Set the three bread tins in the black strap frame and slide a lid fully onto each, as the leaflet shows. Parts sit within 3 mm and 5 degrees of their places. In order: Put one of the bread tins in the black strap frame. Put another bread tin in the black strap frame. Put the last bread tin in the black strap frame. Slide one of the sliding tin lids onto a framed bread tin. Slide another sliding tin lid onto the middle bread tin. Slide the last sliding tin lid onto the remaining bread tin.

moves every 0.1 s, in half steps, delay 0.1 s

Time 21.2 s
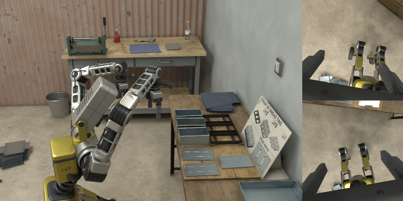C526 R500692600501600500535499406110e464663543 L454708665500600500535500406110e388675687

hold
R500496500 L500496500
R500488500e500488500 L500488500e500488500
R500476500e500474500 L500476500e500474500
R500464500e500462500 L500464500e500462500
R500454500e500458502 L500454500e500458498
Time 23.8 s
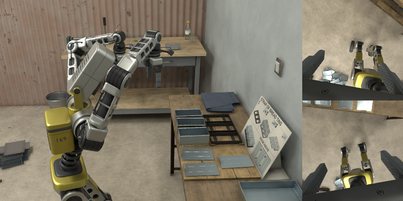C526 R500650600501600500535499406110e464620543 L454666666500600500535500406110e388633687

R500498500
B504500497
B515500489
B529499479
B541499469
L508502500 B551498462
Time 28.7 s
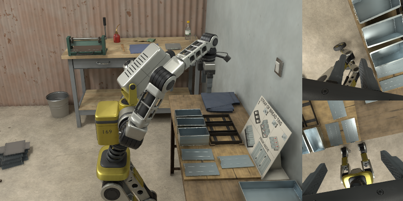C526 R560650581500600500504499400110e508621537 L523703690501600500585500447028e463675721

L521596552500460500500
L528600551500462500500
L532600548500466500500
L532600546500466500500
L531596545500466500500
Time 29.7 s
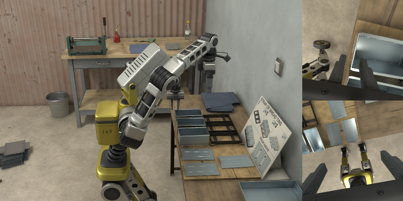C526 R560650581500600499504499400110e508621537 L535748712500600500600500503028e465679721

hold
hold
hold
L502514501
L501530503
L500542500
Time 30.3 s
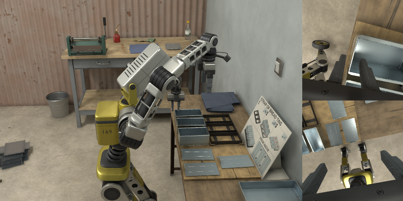C526 R560650580500600499504499400110e508621537 L536751713499600500600500504028e466680721

L500544500
L500540500501500498500
L500534500
L500520500
hold
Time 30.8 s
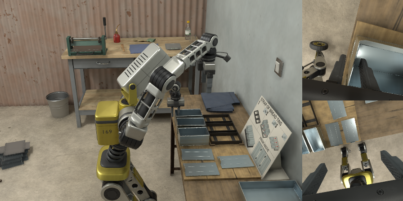C526 R560650581500600499504499400110e508621537 L535761713500600500600500504028e468683722

hold
hold
hold
L500500500500500500472
hold
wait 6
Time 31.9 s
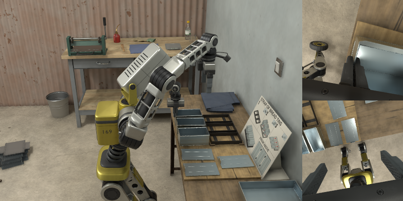C526 R560650580500600499504499400110e508621537 L535762713500600501600500504002e468683722

L500498500
L500484500
L502466501
L515444501
L532432501
L564452500
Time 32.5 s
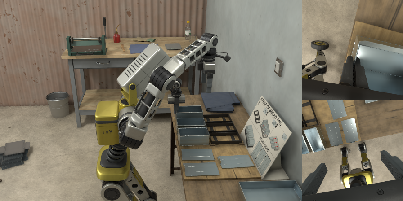C526 R560650581500600499504499400110e508621537 L537753713500600501600500504002e467682722

L591482501500502500500
L606498502
L607500503501502498500e605572470
L608498501501502496500
L606498500
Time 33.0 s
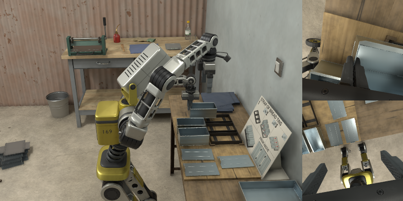C526 R560650581501600499504499400110e508621537 L562749713499600500600501503002e488702718

L602500501501502496500
L593502502
L567510503
L537518503
L514516503
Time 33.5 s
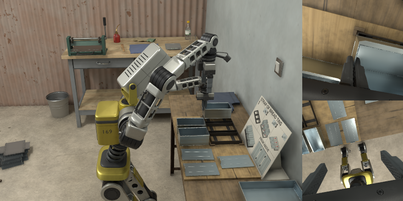C526 R560650580500600499504499400110e508620537 L584750713499600500600501503002e513706705

hold
hold
hold
L500506500
L501514498501500498500
L501518498
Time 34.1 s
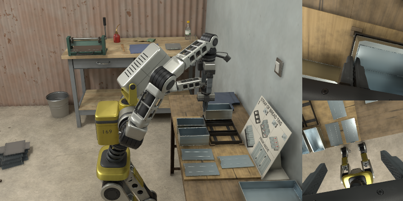C526 R560650581500600499504499400110e508621537 L585752713500600500600500502002e514706704

L503518499
L502520501
L500524500
L500522500
L500516500
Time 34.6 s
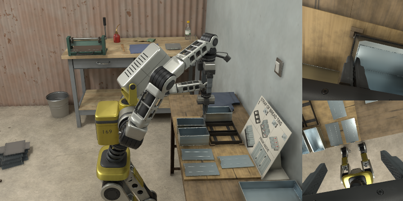C526 R560650581500600499504499400110e508621537 L585758713500600500600500502002e513708704

L500508500
hold
hold
hold
L500498500500500500526
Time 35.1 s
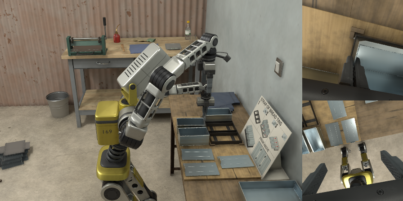C526 R560650581500600499504499400110e508621537 L585761713500600500600500502002e513709703

hold
hold
hold
L499498502
L500484500
L500464500
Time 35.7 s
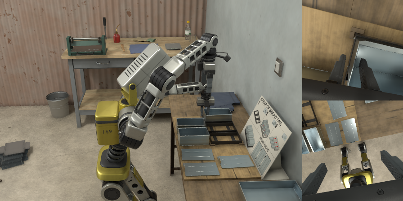C526 R560650581500600499504499400110e508621537 L585760713500600500600500502028e513709703

L498434499
L491416495
L464432476500502500500
L432462458
L410486448
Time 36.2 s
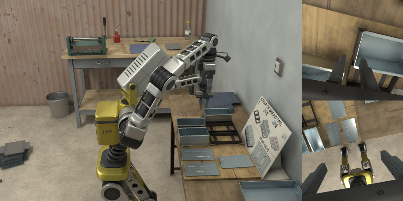C526 R560650580500600499504499400110e508621537 L580744710501600501600499502028e511704707

L406496443499502502500
L405502440
L405502440497502501500
L405502440497502501500
L404502442
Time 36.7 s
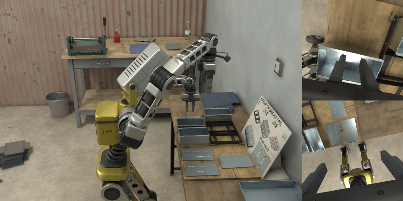C526 R560650581500600499504499400110e508621537 L555743695501600501600499500028e490702718

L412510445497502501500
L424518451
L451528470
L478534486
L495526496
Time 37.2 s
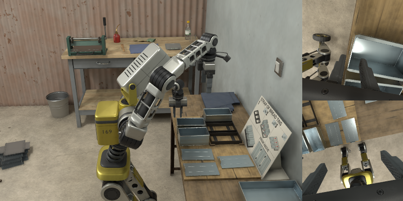C526 R560650580500600499504499400110e508621537 L537747684501600501600499499028e475691721

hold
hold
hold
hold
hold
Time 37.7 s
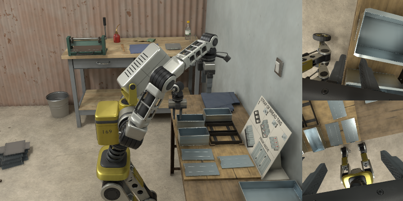C526 R560650581500600499504499400110e508621537 L536749684501600500600499499028e475692721

L499500502
L500500513
L501502526
L501504539
L501508545
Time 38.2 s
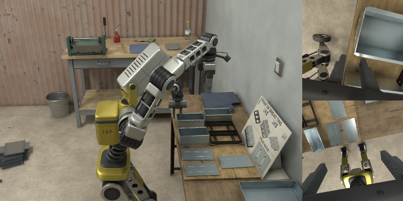C526 R560650580500600499504499400110e508621537 L537749687501600500600499499028e473690722

L501520532
L500532517
L500538506
L501540503
L503536499
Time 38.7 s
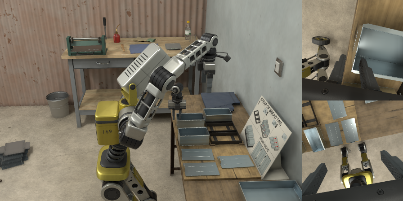C526 R560650580500600499504499400110e508621537 L537757693500600500600500499028e471688722

L501530498
L500516500
hold
L500500500
hold
L500498500
L500488500
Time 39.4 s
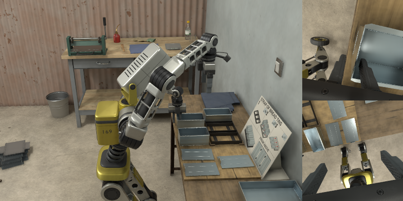C526 R560650581500600499504499400110e508621537 L537762693500600500600500499028e472690722

L500474500
L500458500
L500450500
L500454500
L500468500499500502500
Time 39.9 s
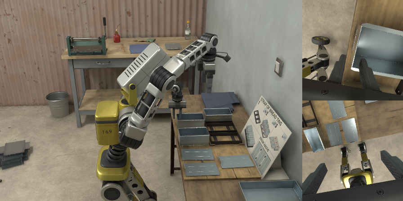C526 R560650580500600499504499400110e508621537 L537752693501600500600499499028e471687722

L500482500
hold
hold
hold
L501502515
L502506530
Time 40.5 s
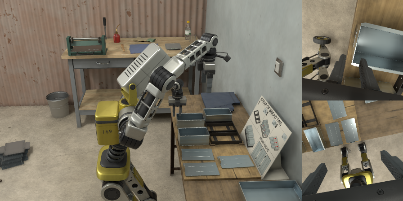C526 R560650581500600499504499400110e508621537 L537749693500600500600500499028e471687722

L501518532500498500500
L502530524
L502538511
L501542504
L500540500
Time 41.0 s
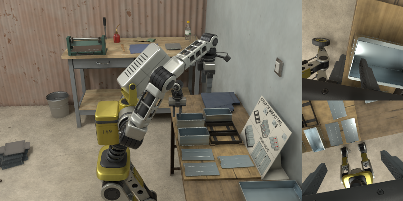C526 R560650581500600499504499400110e508621537 L537755700500600500600500500028e470686722

L500532500
L500520500
hold
hold
hold
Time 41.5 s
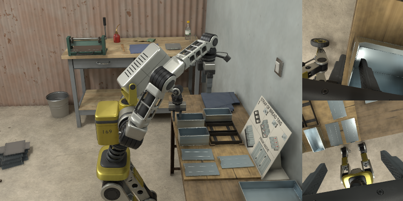C526 R560650580500600499504499400110e508621537 L537762700500600500600500500028e471688722

hold
L500500500500500500472
hold
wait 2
L500496500
L500482500
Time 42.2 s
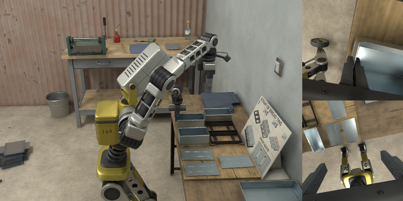C526 R560650581500600499504499400110e508621537 L537762700500600500600500500002e471688722

L500460500
L503430499501500498500
L503406499
L512396496
L524404492
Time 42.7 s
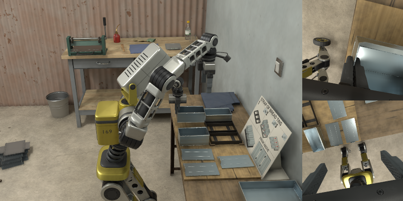C526 R560650581500600499504499400110e508621537 L537745700499600500600501500002e469685722

L559440483
L591478473501498498500
L608498465500498500500e626578465
L612500462e617534459
L609498463e604500459
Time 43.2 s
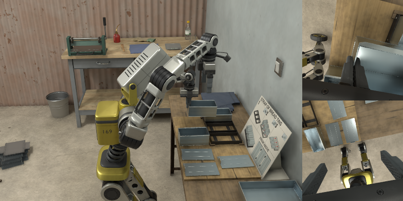C526 R560650581500600499504499400110e508620537 L557735693498600500600502501002e490701718

L608502465501498496500e594482457
L603504469e584476456
L593510472e572484454
L562528482e544498467
L533548491
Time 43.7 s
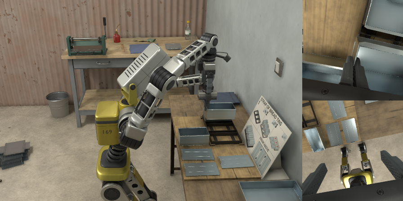C526 R560650580501600499504499400110e508621537 L583736684499600500600501502002e515699705

L511560498
L504558501
L499552502
L500540500
L500522500
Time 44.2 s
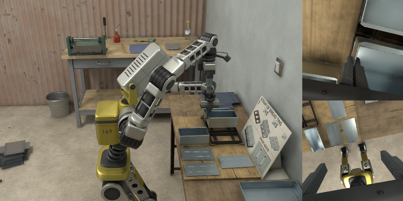C526 R560650581500600499504499400110e508620537 L585751684499600500600501502002e517703703

hold
hold
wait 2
L500506500499498497500
L500512500499498496500
L500516500
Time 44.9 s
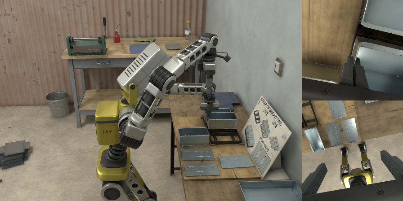C526 R560650580500600499504499400110e508620537 L585753684500600500600500502002e516704703

L500518500
L500522500
L502524501
L500522500
L500518500500500500500
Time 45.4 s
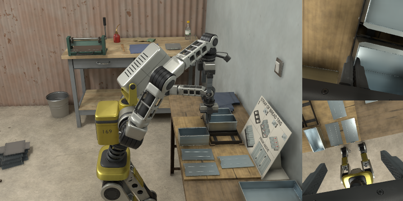C526 R560650581500600499504499400110e508620537 L585759684501600500600499503002e515706703

L501510498
hold
hold
hold
L500500500499502502526
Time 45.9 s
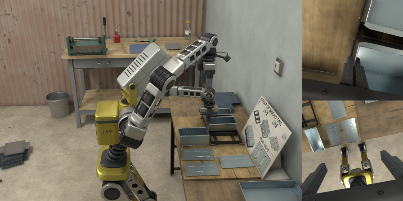C526 R560650581500600499504499400110e508620537 L585761684500600500600500503002e515707702

hold
L500500500500500500500
hold
L499498502
L500484500
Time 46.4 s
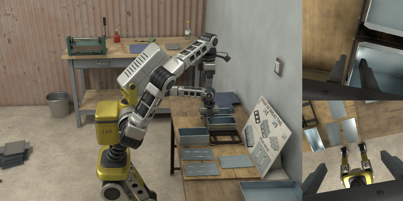C526 R560650581500600499504499400110e508620537 L585761684500600500600500502028e516707702

L500462500
L499432497
L491414495
L462430476
L432462454
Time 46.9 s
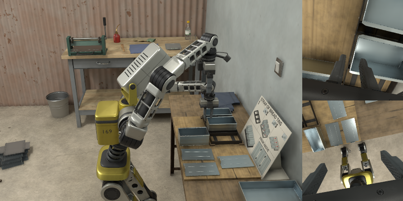C526 R560650580500600499504499400110e508620537 L584746683500600500600500502028e516702703

L412488443500498500500
L407498439
L404502436499498502500
L404502436
L405502438499498502500
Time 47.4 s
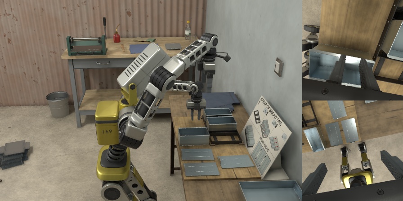C526 R560650581500600499504499400110e508620537 L560743667501600500600499503028e506702711

L407502439
L411510440
L423518449
L450528467
L480534484499498502500
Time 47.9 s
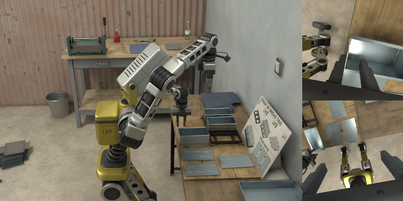C526 R560650580500600499504499400110e508620537 L538745653501600501600499504028e501703713

L493526495
hold
hold
hold
L502514501
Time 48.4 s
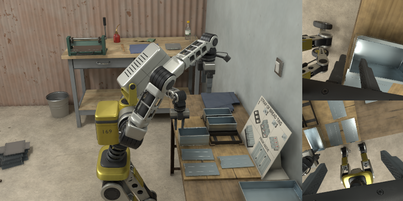C526 R560650581500600499504499400110e508620537 L537749652500600500600500505028e500705713

L502530501
L500540500
L500544500
L500540500
L500534500
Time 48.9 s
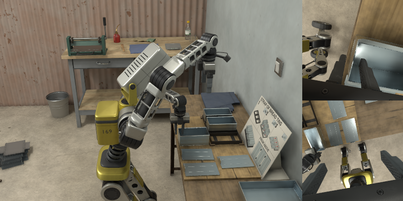C526 R560650580500600499504499400110e508620537 L537758652500600500600500505028e499707713

L500520500
hold
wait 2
L500500500
L500500500500500500472
hold
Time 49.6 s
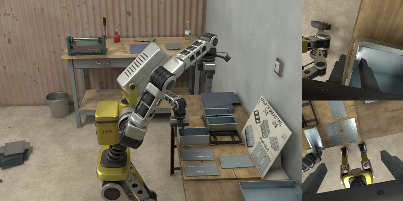C526 R560650581500600499504499400110e508620537 L537762652500600500600500505028e498709713

hold
hold
L500498500
L500482500
L503462499
L519436500
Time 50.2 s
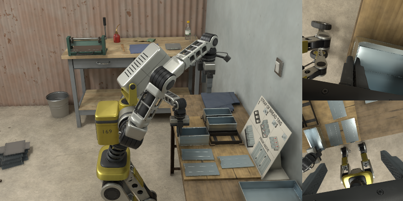C526 R560650581500600499504499400110e508620537 L537761652499600500600501505002e498709713

L538422501501502498500
L571440504
L596470505
L609490505
L612496507499502497500
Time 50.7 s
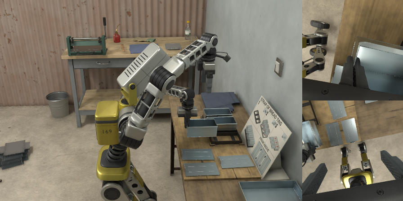C526 R560650581501600499504499400110e508620537 L551746653499600500600501504002e508706708

L612498507
L611500506501502496500
L600508504
L583518505
L552528504
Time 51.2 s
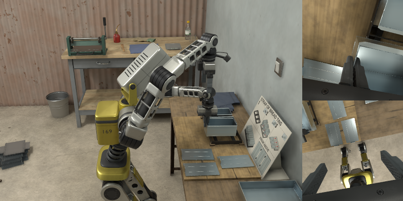C526 R560650581501600499504499400110e508620537 L579747654498600500600502502002e523706696

L523532502
L506522502
L502508501
hold
hold
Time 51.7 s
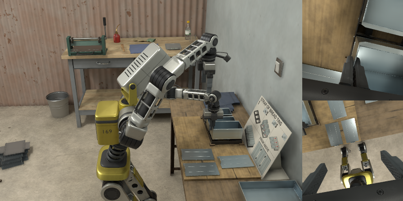C526 R560650581500600499504499400110e508620537 L586752655499600500600501502002e526707692

L500506500499502497500
L500514500499502496500
L500518500
L500518500
L500522500
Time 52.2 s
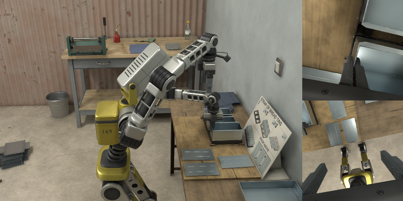C526 R560650581500600499504499400110e508620537 L586755655501600500600499501002e525708692

L498526499
L500522500500500500500
L500516500
L500508500
hold
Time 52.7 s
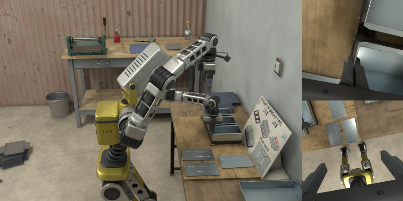C526 R560650581500600499504499400110e508620537 L586761655500600500600500502002e524710692

hold
L500502500500500500526
hold
hold
L500500500
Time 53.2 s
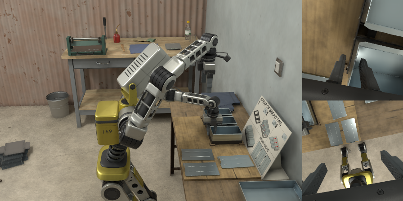C526 R560650580500600499504499400110e508620537 L586761655500600500600500502028e524710692

L500496500
L500484500
L501466498
L498440495
L492420487
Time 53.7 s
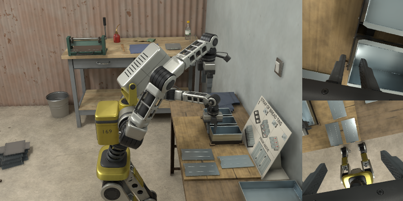C526 R560650581500600499504499400110e508620537 L586756654500600500600500502028e525709692

L475428463
L459448438499498502500e511470498
L448474422e513474494
L443490416e515480488
L442500413e518490479
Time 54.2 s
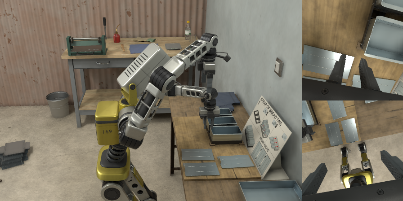C526 R560650580500600499504499400110e508620537 L577742640500600500600500503028e527702692

L442500413e521498471
L443500411e525488466
L442502413e527486461
L442500413e528496453
L442500413e528502446
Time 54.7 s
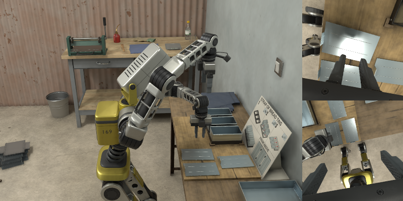C526 R560650581500600499504499400110e508621537 L561743617500600500600500503028e533699684

L442500413500498500500e529486443
L442500413e528486434
L442502413e525498426
L445510416e520508422
L454526432
